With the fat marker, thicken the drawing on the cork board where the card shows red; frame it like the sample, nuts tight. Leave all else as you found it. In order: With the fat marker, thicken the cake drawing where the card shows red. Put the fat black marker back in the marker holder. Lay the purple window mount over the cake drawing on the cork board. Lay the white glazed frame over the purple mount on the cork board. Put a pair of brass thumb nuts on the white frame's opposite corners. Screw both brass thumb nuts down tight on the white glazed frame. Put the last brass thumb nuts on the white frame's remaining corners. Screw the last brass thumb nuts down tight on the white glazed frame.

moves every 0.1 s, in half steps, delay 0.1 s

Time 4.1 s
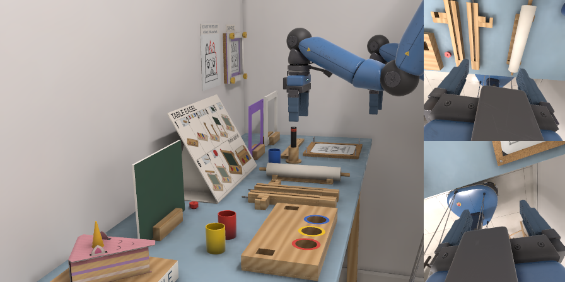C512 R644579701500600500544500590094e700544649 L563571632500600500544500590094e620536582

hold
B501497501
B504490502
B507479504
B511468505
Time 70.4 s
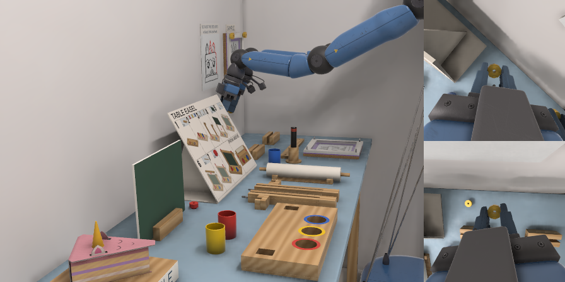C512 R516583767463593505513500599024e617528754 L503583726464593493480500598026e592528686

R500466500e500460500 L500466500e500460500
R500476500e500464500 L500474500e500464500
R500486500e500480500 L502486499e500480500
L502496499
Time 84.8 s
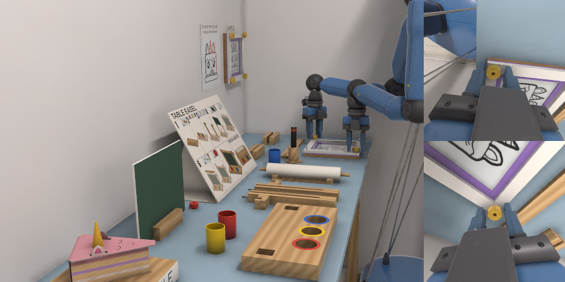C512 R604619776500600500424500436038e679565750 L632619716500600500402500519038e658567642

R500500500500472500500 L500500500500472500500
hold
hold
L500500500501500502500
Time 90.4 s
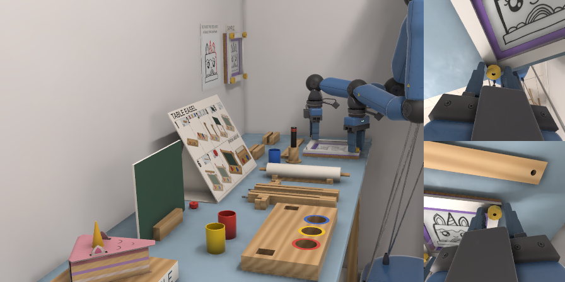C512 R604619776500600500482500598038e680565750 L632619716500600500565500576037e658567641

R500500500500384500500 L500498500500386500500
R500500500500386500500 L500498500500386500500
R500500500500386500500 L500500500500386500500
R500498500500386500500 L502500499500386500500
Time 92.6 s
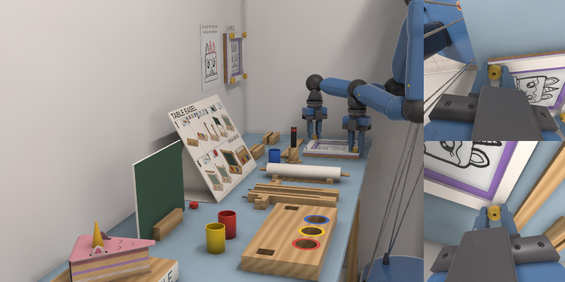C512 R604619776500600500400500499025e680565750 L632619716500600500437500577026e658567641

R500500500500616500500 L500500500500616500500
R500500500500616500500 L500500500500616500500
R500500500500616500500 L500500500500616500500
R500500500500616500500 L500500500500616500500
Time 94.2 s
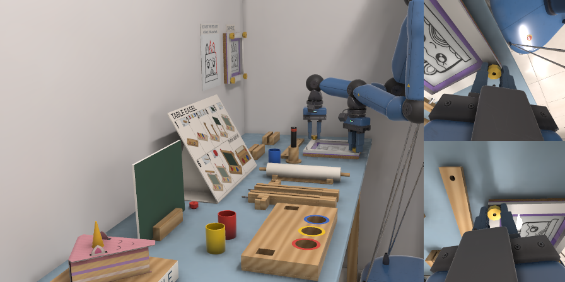C512 R604619776500600500592500461025e680565750 L632619716500600500528500404026e658567641

R500500500500616500500 L500500500500616500500
R500500500500616500500 L500500500500616500500
R500500500500614500500 L500500500500616500500
R500500500500606500512 L500500500500606500512
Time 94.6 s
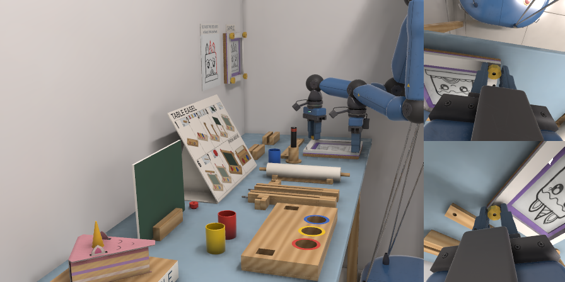C512 R604619776500600500528500404025e680565750 L632619716500600500443500418026e658567641

R500500500500568500500 L500500500500566500500
L500500500500522500500
L500500500500504500500
R500498500500492500500 L500500500500492500500
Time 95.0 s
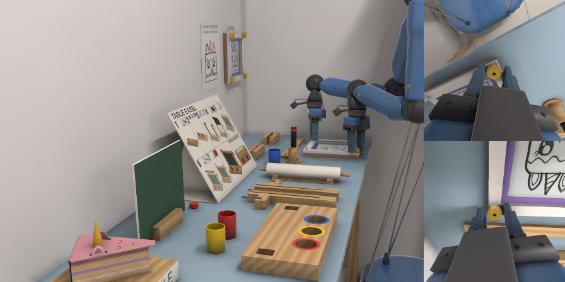C512 R604619776500600500488500401037e680565750 L632619716500600500415500447038e658567641

R500498500500458500500 L500498500500450500500
R500500500500422500500 L500498500500406500500
R500500500500406500500 L500500500500388500500
R500500500500404500500 L502500499500386500500
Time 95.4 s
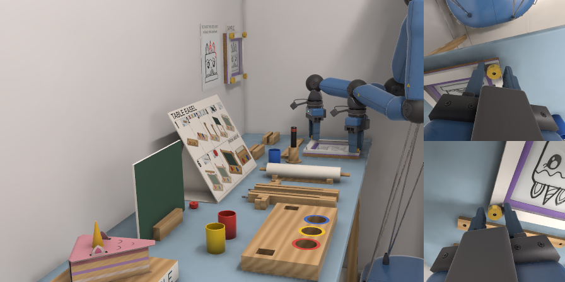C512 R604619776500600500528500404037e679565750 L632619716500600500449500414038e658567641

R500500500500402500500 L502500499500386500500
R502500499500402500500 L500500500500384500500
R502498499500404500500 L500500500500384500500
R500498500500404500500 L500498500500384500500
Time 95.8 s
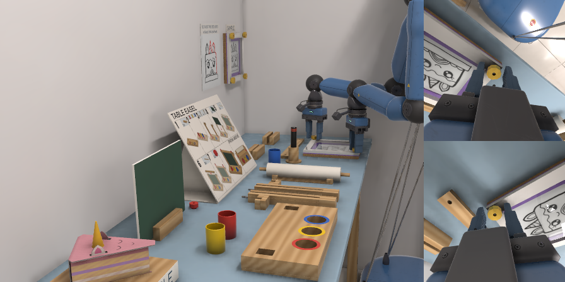C512 R604619776500600500586500448037e680565750 L632619716500600500534500406038e658567641

R500500500500402500500 L500498500500384500500
R500500500500402500500 L500500500500386500500
R500500500499402498500 L500500500500386500500
R500500500499402498500 L500500500500384500500
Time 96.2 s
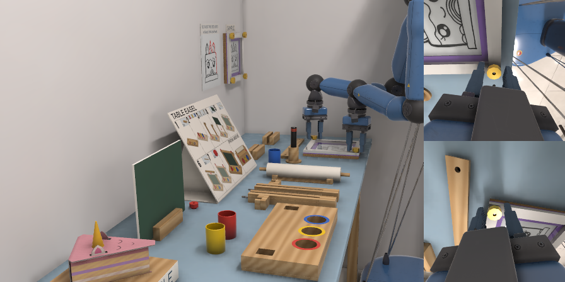C512 R604619776500600500598500520037e680565750 L632619716500600500594500466038e659567641

R500500500500404500500 L500500500500384500500
R500500500498404501500 L500500500500384500500
R500498500498402501500 L500500500500384500500
R500498500500402500500 L500500500500384500500
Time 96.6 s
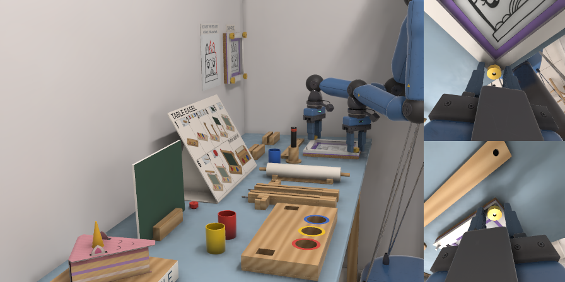C512 R604619776500600500558500581037e679565750 L632619716500600500585500552038e659567641

R500500500500402500500 L500498500500386500500
R500500500500402500500 L500498500500386500500
R500500500500402500500 L500500500500384500500
R500500500500404500500 L502500499500384500500
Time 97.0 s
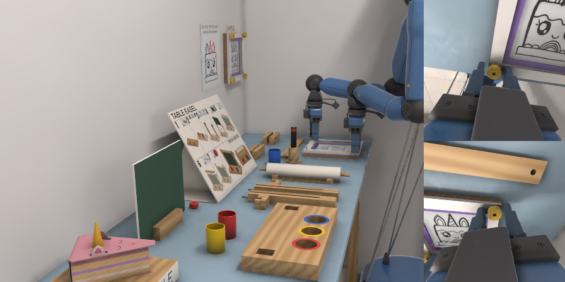C512 R604619776500600500487500599037e679565750 L632619716500600500514500599038e658567641

R500498500500404500500 L500500500500386500500
R500498500501402502500 L500500500500386500500
R500500500501404502500 L500500500500384500500
R502500499500404500500 L502498499500384500500
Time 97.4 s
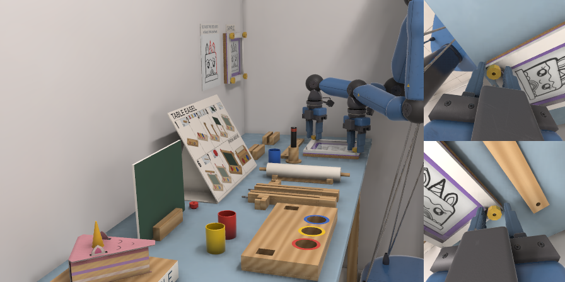C512 R604619776500600500423500564037e680565750 L632619716500600499433500574038e658567642

R502500499500402500500 L500498500500384500500
R500500500500408500463 L500500500501392502462
R500500500500440500500 L500500500501430502500
R500498500500476500500 L500500500500472500500
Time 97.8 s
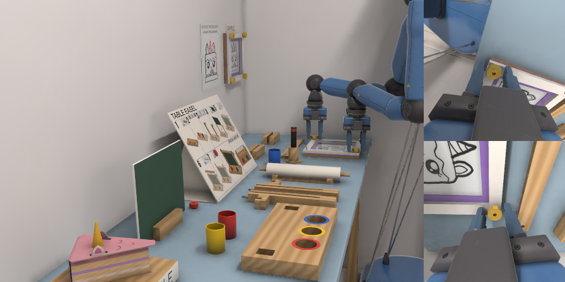C512 R604619776500600500400500506037e680565750 L632619716500600500400500508038e658567641

R500498500500494500500
R500500500
L500500500500500500500
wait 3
R500500500500550500500 L500500500500550500500
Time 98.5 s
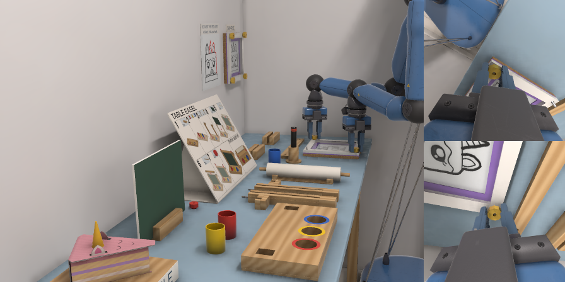C512 R604619776500600500400500495026e680565750 L632619716500600500400500495024e658567641

R500500500500600500500 L500500500500600500500
R500500500500614500500 L500500500500614500500
R500500500500616500500 L500500500500616500500
R500500500500616500500 L500500500500616500500
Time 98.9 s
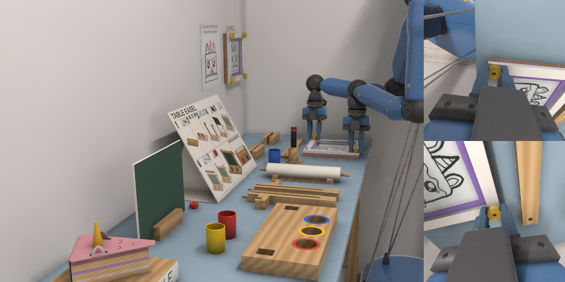C512 R604619776500600500421500561026e680565750 L632619716500600500421500561024e658567641

R500500500500616500500 L500500500500616500500
R500500500500614500500 L500500500500614500500
R500500500500612500500 L500500500500612500500
R500500500500612500500 L500500500500612500500
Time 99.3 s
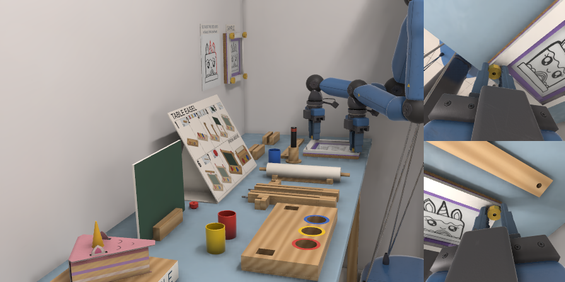C512 R604619776500600500496500600026e680565750 L632619716500600500496500600024e659567641

R500500500500612500500 L500500500500612500500
R500500500500612500500 L500500500500612500500
R500500500500612500500 L500500500500612500500
R500500500500612500500 L500500500500614500500
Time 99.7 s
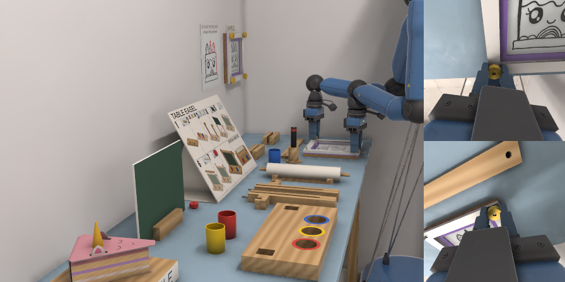C512 R604619776500600500565500576024e680565750 L632619716500600500564500577024e659567641

R499500498500608500500 L501500502500612500500
R499500498500584500500 L501500502500584500500
R497500499498556501500 L501500502500556500500
R498498501498542501500 L503500501500542500500
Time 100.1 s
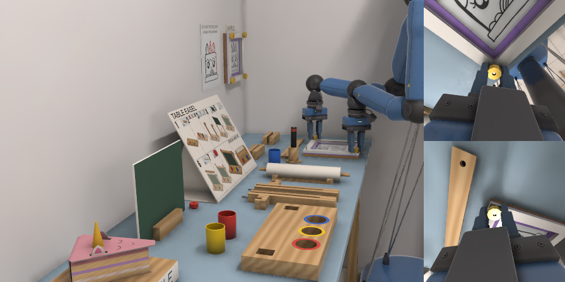C512 R604619776500600500599499512026e680565750 L631619716500600500599500512025e659567641

R498498501500538500500 L502498499500538500500
R499498498500536500500 L502498499500538500500
R499498498501532502500 L501498502500538500500
R497498499501522502500 L503500501500526500500
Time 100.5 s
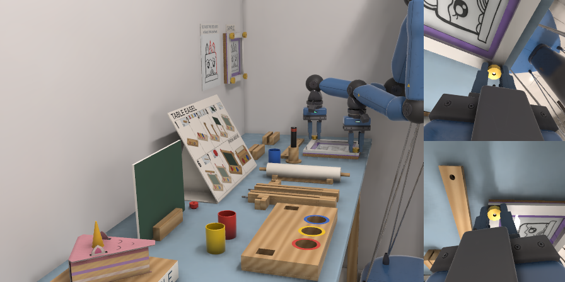C512 R604619776500600500598500480024e680565750 L631619716500600500598500480025e659567641

R498498501
R498498501500506500500
L502500499
hold
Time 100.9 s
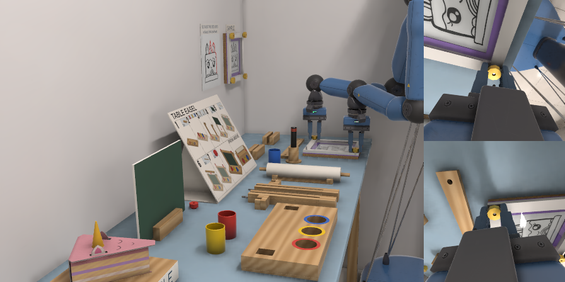C512 R604619776500600500597500474024e680565750 L631619716499600500596501473025e659567641

R498498501500502500515 L502500499499502498514
hold
hold
hold
hold
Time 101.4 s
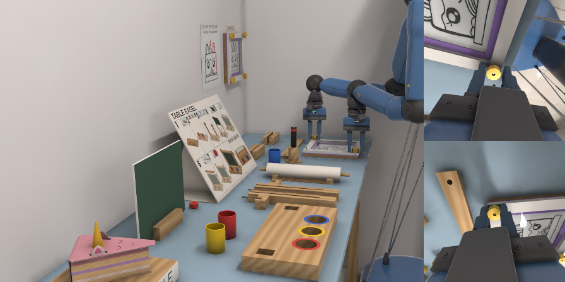C512 R604619776500600500597500474024e680565750 L632619716500600500596500473039e658567641

hold
hold
hold
R500498500500502500500 L500494500
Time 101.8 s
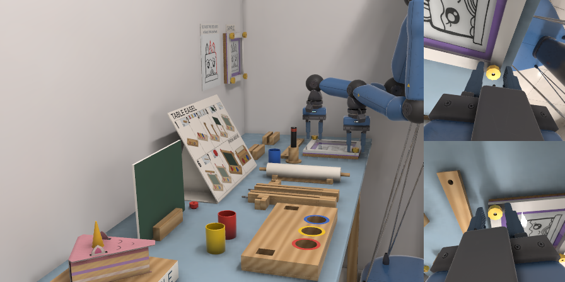C512 R604619776500600500596500473039e679565750 L632619716500600500596500472039e658567641

R500488500 L500472500
R500474500 L498450496
R499464498501496502500 L482446482500502500500
R496460497501492502500 L461452465500504500500
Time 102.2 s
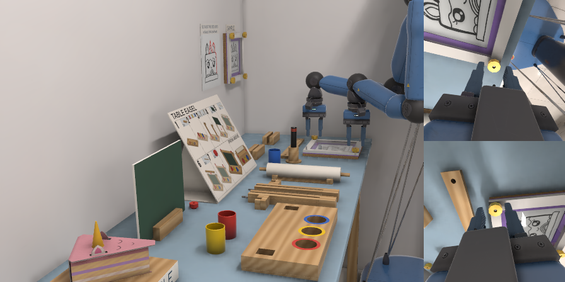C512 R604614776499600500596501474039e679565750 L630610715500600500596500472039e658567641

R487460495501484502500 L441456446503506501500
R472460491500474504500 L425458432505508502500
R458462487501468506500 L414462426510510506500
R450464484502464508500 L411468425512510512500
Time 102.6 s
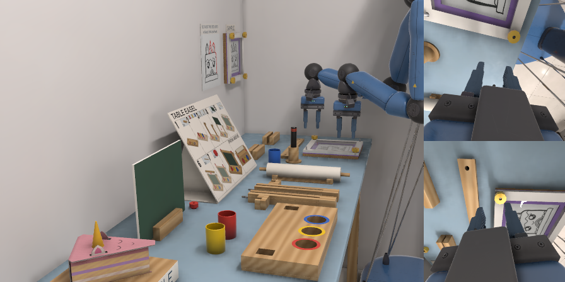C512 R600606775497600500599503488039e677565750 L617602703500600504594502467039e661566639

R445464482503462507500 L410470423510508517500
R440466482503462507500 L410470423507508519500
R438470481504462509500 L407470422503508521500
R438472481504462509500 L407472421501508521500
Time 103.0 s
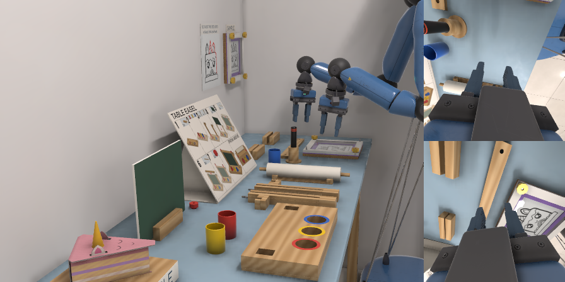C512 R585598770490599501597510521039e666562752 L594594684487598512590517461039e666566638

R438472481505462506500 L407474421497508521500
R435472480506462508500 L407474421494508520500
R435472480506462508500 L406474419493508517500
R437474479506462508500 L407474416491508513500
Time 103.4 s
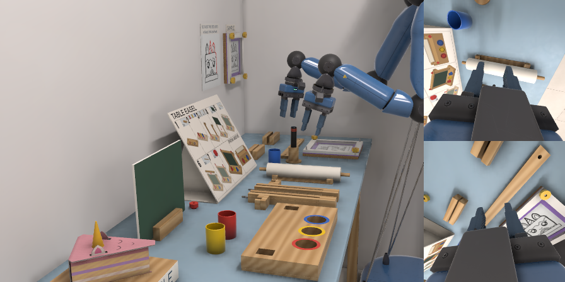C512 R571592766484599502586513549039e655557751 L574588666474596512584528454039e660567643

R436474482507464510500 L407476418489508510500
R438476481509464509500 L410476419488506508500
R437474479508462507500 L410476419488506503500
R437474479508462507500 L411474416490508498500
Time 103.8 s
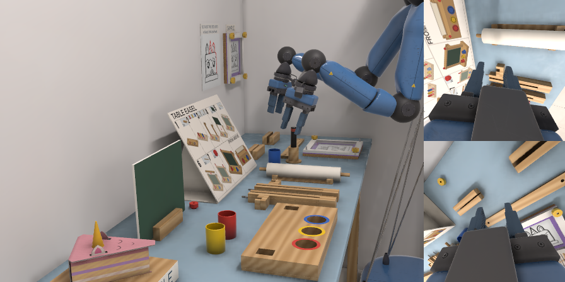C512 R557586762477597502567514573039e646552751 L555583648470595506580528447039e642565643

R435474480511464508500 L412474418491508495500
R436474482511464508500 L413476420493508490500
R437474479511462508500 L415476419494508487500
R437474479512464507500 L417474420495508485500
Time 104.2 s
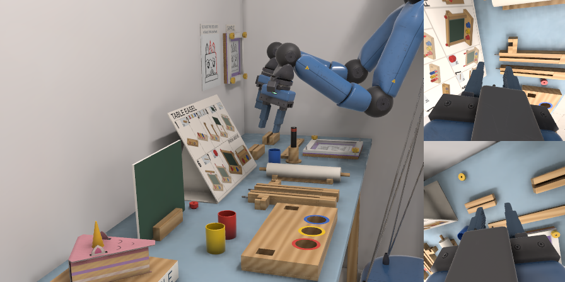C512 R542581757471596502543511590039e636545749 L535578630478597503578520441039e619558638

R438474481512466507500 L417474420499508483500
R443474483511466508500 L419474423502508481500
R454478487510472506500 L427476431503508479500
R464482489509480505500 L438476439503506479500
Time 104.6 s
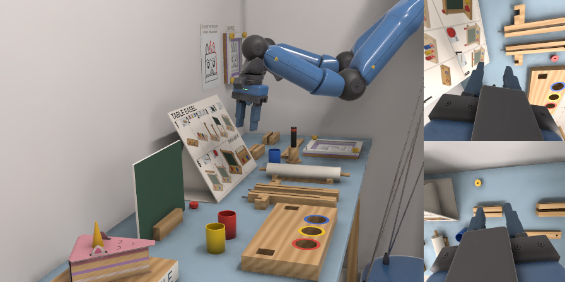C512 R529575753466594503519504598039e628537748 L518573613493600505576508436039e595540628

R473484491507484505500 L453480452504504480500
R479486492504486505500 L469486468505504482500
R487492495504490503500 L484490485503502488500
hold
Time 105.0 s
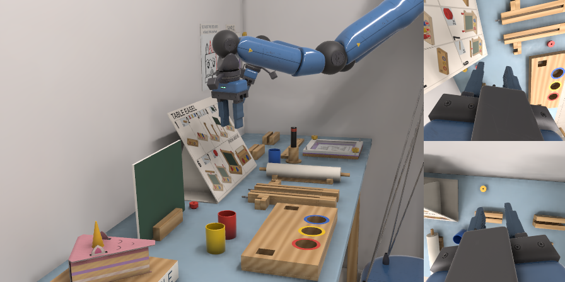C512 R524573752463593503508500600039e624533747 L510570605508599508575500434039e582521622

R500498500
hold
hold
hold
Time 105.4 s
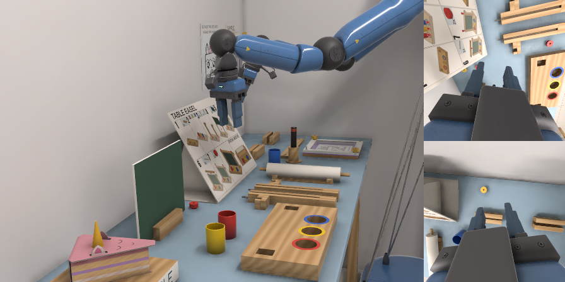C512 R524573752463593503508500600039e624533747 L510569605507599508575500434039e582521622

B500501500
B500506497
B501516491
B502526485
B503536481
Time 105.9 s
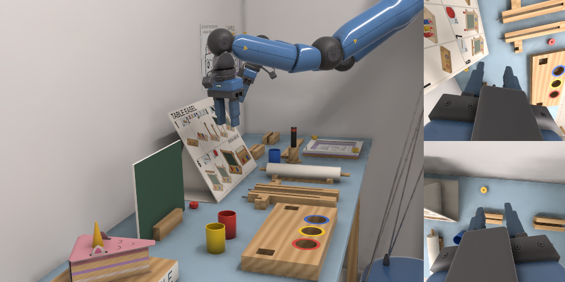C512 R524572752463593503510500599039e624533745 L507569605507599507574500433039e580522620

B503543477
B504549474
R499500498 B504553472
B504554470
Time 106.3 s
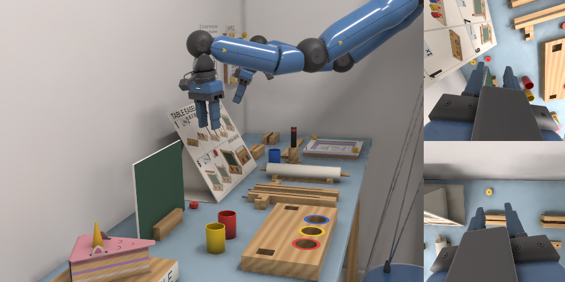C512 R520573745463593507517500598039e620533733 L493570600508599507569500427039e568522612

B505554470
B505552471
L500500500 B504548474
L500500500 B503542477
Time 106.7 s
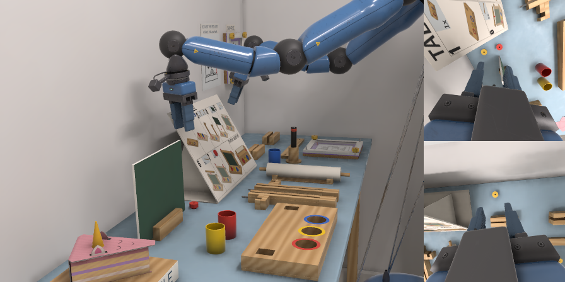C512 R516573739464593510526500596039e614533718 L475570597509599507562500421039e551521602

B503534481
B502526485
B501516491
hold
